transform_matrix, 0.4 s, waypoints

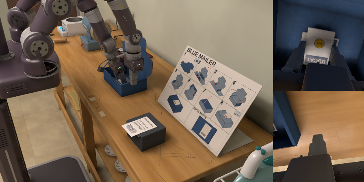R 445 -208 116, 1 0 -100, 2 -100 0, 0. L 468 -23 29, 30 1 -95, 3 -100 0, 55. Base. Camera -54 -1175 724, 40 76 -52, 88 -47 0
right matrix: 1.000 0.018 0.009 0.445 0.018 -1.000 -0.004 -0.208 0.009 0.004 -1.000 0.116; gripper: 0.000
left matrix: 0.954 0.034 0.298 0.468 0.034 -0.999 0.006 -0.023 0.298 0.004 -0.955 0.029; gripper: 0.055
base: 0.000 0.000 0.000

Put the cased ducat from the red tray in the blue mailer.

left matrix: 0.955 0.025 0.297 0.468 0.025 -1.000 0.004 -0.023 0.297 0.004 -0.955 0.027; gripper: 0.074
